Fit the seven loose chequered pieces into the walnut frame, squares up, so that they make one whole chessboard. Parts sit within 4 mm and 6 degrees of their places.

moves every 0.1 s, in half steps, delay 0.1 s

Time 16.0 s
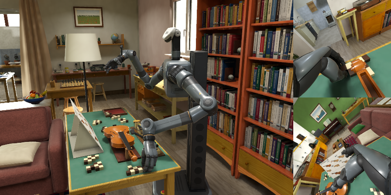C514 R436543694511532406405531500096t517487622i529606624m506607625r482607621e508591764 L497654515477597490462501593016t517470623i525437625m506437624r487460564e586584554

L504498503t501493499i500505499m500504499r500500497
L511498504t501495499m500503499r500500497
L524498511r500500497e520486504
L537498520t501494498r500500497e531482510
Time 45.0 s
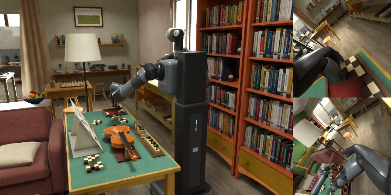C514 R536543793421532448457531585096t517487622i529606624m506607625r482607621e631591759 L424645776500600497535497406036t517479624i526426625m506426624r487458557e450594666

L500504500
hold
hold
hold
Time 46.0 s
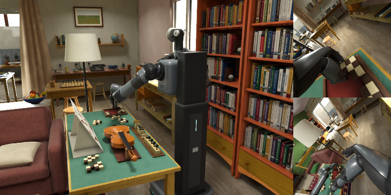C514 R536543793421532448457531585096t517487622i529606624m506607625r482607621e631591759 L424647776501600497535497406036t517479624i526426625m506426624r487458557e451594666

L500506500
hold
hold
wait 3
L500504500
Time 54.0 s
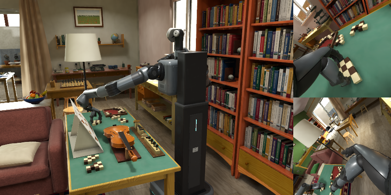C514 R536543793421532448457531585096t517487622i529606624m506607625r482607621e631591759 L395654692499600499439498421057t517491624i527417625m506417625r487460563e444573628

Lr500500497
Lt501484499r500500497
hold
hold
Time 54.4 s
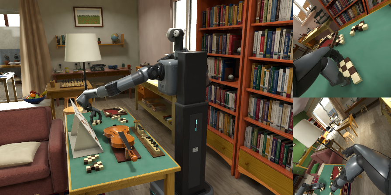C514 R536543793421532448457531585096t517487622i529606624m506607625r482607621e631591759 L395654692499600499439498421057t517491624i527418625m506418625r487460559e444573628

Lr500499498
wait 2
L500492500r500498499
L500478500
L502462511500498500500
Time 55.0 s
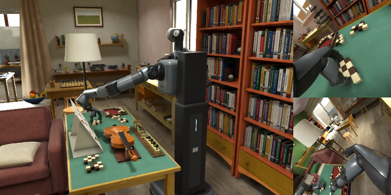C514 R536543793421532448457531585096t517487622i529606624m506607625r482607621e631591759 L395653692499600499439498421057t517491624i527418625m506418625r487458557e444573627

L508450532500492500500e493468494
L512452560500480500500
L515462585500464500500
L516474597500452498500
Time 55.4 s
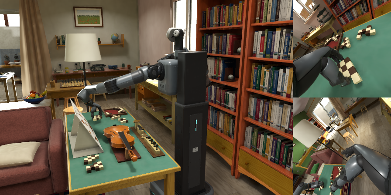C514 R536543793421532448457531585096t517487622i529606624m506607625r482607621e631591759 L396644699499600498445498417057t517491624i527418625m506418625r486457556e443567626

L517482595500442498500
L516486589500436500500
L516490579500434502500
L515492575502434500500
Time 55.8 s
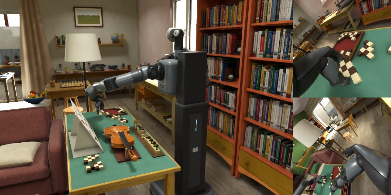C514 R536543793421532448457531585096t517487622i529606624m506607625r482607621e631591759 L399640719500600497482497402057t517491624i527418625m506418625r486457556e441564628

L514494568502434500500e502524509
L513496564502434500500e509558514
L512496562502430502500e513574527
L509496563502424502500
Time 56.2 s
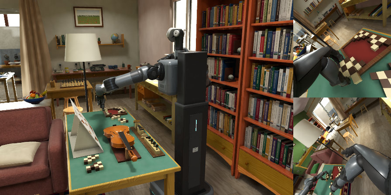C514 R536543793421533448457531585096t517487622i529606624m506607625r482607621e631591759 L403639736501600497537497407057t517491624i527418625m506418625r486457556e442572633

L508498561502420502500
L508500559500418502500
L509500555500418502500
L509500555500418502500
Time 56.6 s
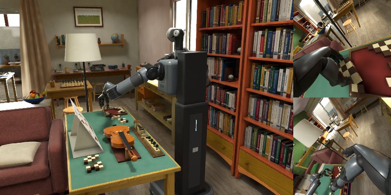C514 R536543793421533448457531585096t517487622i529606624m506607625r482607621e631591759 L405638747501600498578498437057t517491624i527418625m506418625r486457556e445585644

L507502553498418502500
L508504549498420502500
L509504547498422502500
L508504540498430502500e534496611
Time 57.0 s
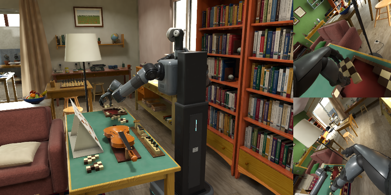C514 R536543793421533448458531585096t517487622i529606624m506607625r482607621e631591759 L406638758500600499600500493057t517491624i527418625m506418625r486457556e451594668

L508504528498450502500e526488583
L507504516498468502500
L503504507498484500500
L500504500
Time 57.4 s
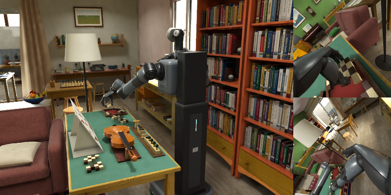C514 R536543793421532448458531585096t517487622i529606624m506607625r482607621e631591759 L408639765499600498595501532057t517491624i527418625m506418625r486457556e457592686

hold
hold
hold
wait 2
L498508498502500502500
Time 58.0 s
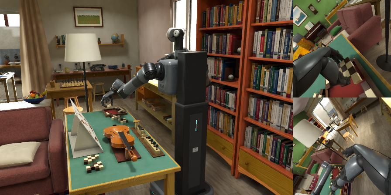C514 R536543793421532448457531585096t517487622i529606624m506607625r482607621e631591759 L408640765500600497594501534057t517491624i527418625m506418625r486457556e457592687

L495518497
L496524497
L498524500
L500520498
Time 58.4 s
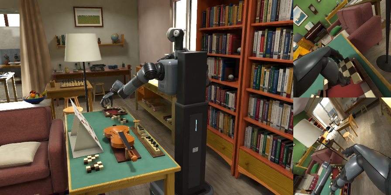C514 R536543793421532448457531585096t517487622i529606624m506607625r482607621e631591759 L407643765499600498594502534057t517491624i527418625m506418625r486457556e458593687

L500512500
hold
L500500500502500500500
hold
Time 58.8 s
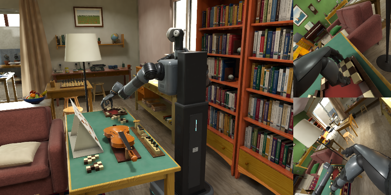C514 R536543793421532448457531585096t517487622i529606624m506607625r482607621e631591759 L407646765499600498594502534057t517491624i527418625m506418625r486457556e459594687

hold
hold
L502500500
L502502500
L502504500
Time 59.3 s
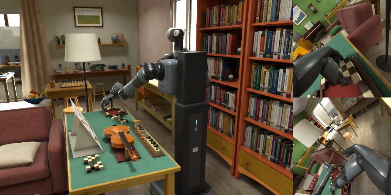C514 R536543793421532448457531585096t517487622i529606624m506607625r482607621e631591759 L407646765499600499594502534057t517491624i527418625m506418625r486457556e458594687

L500506500
L500506500
L500504500
L500502500
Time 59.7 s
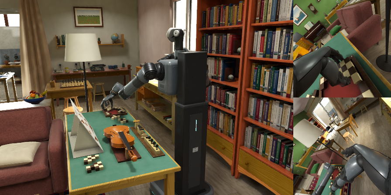C514 R536543793421532448457531585096t517487622i529606624m506607625r482607621e631591759 L407647765499600499594502534057t517491624i527418625m506418625r486457556e459594687

hold
hold
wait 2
L500506498
L500512500498500500500
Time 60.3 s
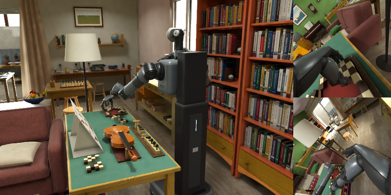C514 R536543793421532448457531585096t517487622i529606624m506607625r482607621e631591759 L407648765499600499594502534057t517491624i527418625m506418625r486457556e459594687

L499510504
L499504506t502483499
L499502504
hold
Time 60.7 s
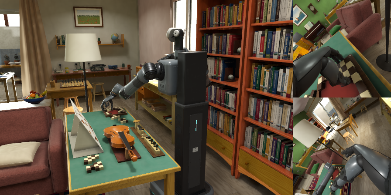C514 R536543793421532448457531585096t517487622i529606624m506607625r482607621e631591759 L407650765499600498594502534057t517491624i527418625m506418625r486457556e460594689

L500500500
L500500500
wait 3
Lt501492500i500504500m500504500
Lt500499500i500501500m500501500
Lt500501500i500499500m500499500
Lt500501500i500498500m500498500
Lt500501500i500497500m500497500
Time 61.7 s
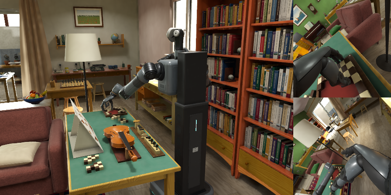C514 R536543793421532448457531585096t517487622i529606624m506607625r482607621e631591759 L407650766499600498594502534060t517493624i527417625m506417625r486457556e460594689

Lt500502500i500497500m500497500
Lt500504500i501494500m500493500r500502504
Lt500502500r500503506
Lm500496500r500502507
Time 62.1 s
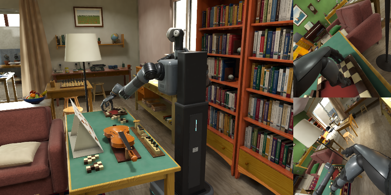C514 R536543793421532448457531585096t517487622i529606624m506607625r482607621e631591759 L407650766499600498594502534066t517496624i527413625m506413625r486458557e460594689

Lr500501506
Lr500500504
Lr500500503
hold
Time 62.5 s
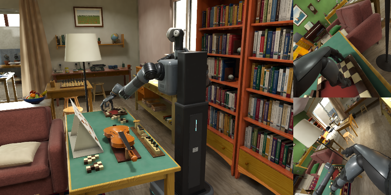C514 R536543793421532448457531585096t517487622i529606624m506607625r482607621e631591759 L407650766499600498594502534070t517497624i528410625m506409625r487460565e460594689

hold
L500482500t500507500i501494500m500493500
L499458496t500512500i501488500m500486500
L492430480502500502500t500514498i501487499m500485500
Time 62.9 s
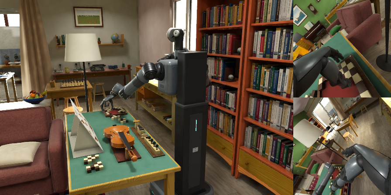C514 R536543793421532448457531585096t517487622i529606624m506607625r482607621e631591759 L407647766499600498594502534079t517501624i528406625m506405625r487460567e460594689

L484412460503500505500m500492500e464494448
L480404439509500508500e459496424
L477408426514500513500e464500409
L476414417515500517500e471498402
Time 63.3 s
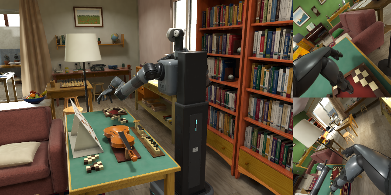C514 R536543793421532448457531585096t517487622i529606624m506607625r482607621e631591759 L403629756494600503594505534096t516512622i529395624m506394625r487460567e453593678

L480420412512498519500
L479422406509498516500
L478426399505500513500
L476430391500500510500
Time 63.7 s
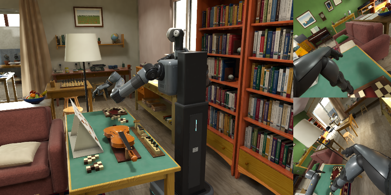C514 R536543793421532448457531585096t517487622i529606624m506607625r482607621e631591759 L398612737481598512593513535096t516512622i529395624m506394625r487460567e448592657

L477436387495498505500e497474407
L477440385494498501500e503470409
L479444383494498501500
L480448381492498500500
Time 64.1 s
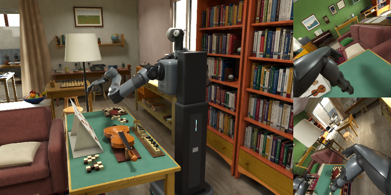C514 R536543793421532448457531585096t517487622i529606624m506607625r482607621e631591759 L393598713478597510592517535096t516512622i529395624m506394625r487460567e448587636

L481452377491498502500
L483454376491500502500
L485458376492498500500e541496429
L485462374492498500500e546498436
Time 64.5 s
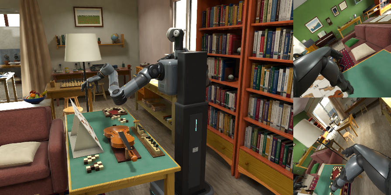C514 R536543793421532448457531585096t517487622i529606624m506607625r482607621e631591759 L389587687477597505592520534096t516512622i529395624m506394625r487460567e454585619

L488464373492498500500e551504441
L488468371492498500500e554506448
L490470371492498500500e553506454
L492472372492498500500e551504460
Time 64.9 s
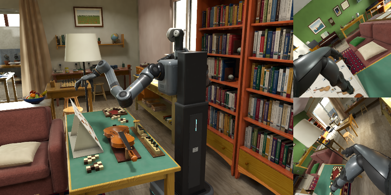C514 R536543793421532448457531585096t517487622i529606624m506607625r482607621e631591759 L387580659477597500592521534096t516512622i529395624m506394625r487460567e465585606

L494476372492498500500e552502464
L496480372492498500500e552502468
L496482371492498500500e549500471
L499486369492498500500e546500475
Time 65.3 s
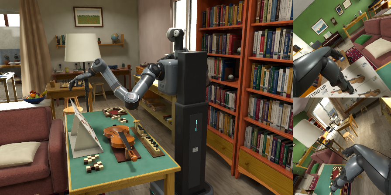C514 R536543793421532448457531585096t517487622i529606624m506607625r482607621e631591759 L385574627478597494592523533096t516512622i529395624m506394625r487460567e479586596

L501488367492498500500e546496475
L503492370494498499500e541494478
L505496368494498499500e541494480
L507500369492498500500e538494483
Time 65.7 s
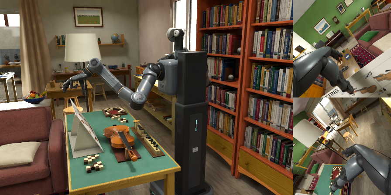C514 R536543793421532448457531585096t517487622i529606623m506607625r482607621e631591759 L386573602479597490592523533096t516512622i529395624m506394625r487460567e486586592

L511504369492498500500e536492483
L513510370494498499500
L515514370494498499500
L518520373494498499500
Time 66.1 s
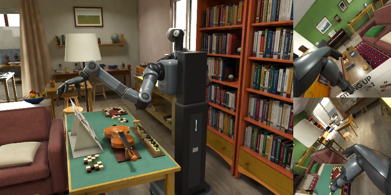C514 R536543793421532448457531585096t517487622i529606624m506607625r482607621e631591759 L388574574480597485592524533096t516512622i529395624m506394625r487460567e494584589

L522526374494496499500
L526534375494496499500e509510504
L532542378494498499500e507514508
L534552387494498499500
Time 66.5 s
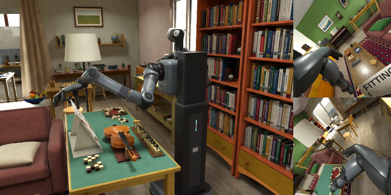C514 R536543793421532448457531585096t517487622i529606624m506607625r482607621e631591759 L393580546482597481591523533096t516512622i529395624m506394625r487460567e498583588

L539560392494498499500
L548570400494498499500
L553580411495496497500
L556590430499496496500
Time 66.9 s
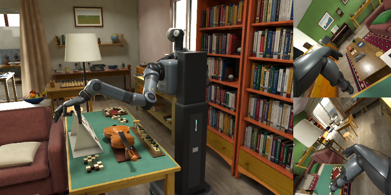C514 R536543793421532448457531585096t517487622i529606624m506607625r482607621e631591759 L403595523484596478591523533096t516512622i529395624m506394625r487460567e502584587

L557598444504496493500
L555602462510498490500
L552602478517498485500
L548598496521498486500
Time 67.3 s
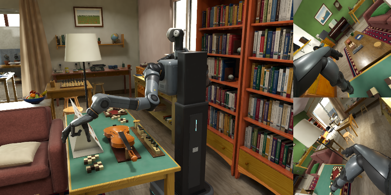C514 R536543793421532448457531585096t517487622i529606624m506607625r482607621e631591759 L415616513491598483592515536096t516512622i529395624m506394625r487460567e506587588

L547598508521498486500
L551600521517498487500
L549594529514498491500
L539574529
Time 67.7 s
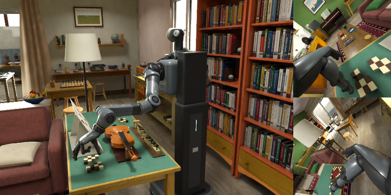C514 R536543793421533448457531585096t517487622i529606624m506607625r482607621e631591759 L426637516501600497592501539096t516512622i529395624m506394625r487460567e508590590

L524550523502498498500
L511528515
L503514505
hold
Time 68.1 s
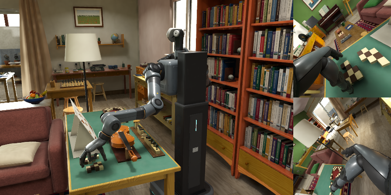C514 R536543793421532448457531585096t517487622i529606624m506607625r482607621e631591759 L431647520502600499592499540096t516512622i529395624m506394625r487460567e512595594

hold
hold
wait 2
L500510500500502498500
L500520500
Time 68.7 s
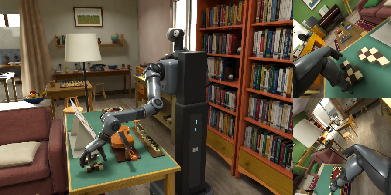C514 R536543793421532448457531585096t517487622i529606624m506607625r482607621e631591759 L431648520502600499592499539096t516512622i529395624m506394625r487460567e512595594

L500526500
L502526500
L502518500
L502512500
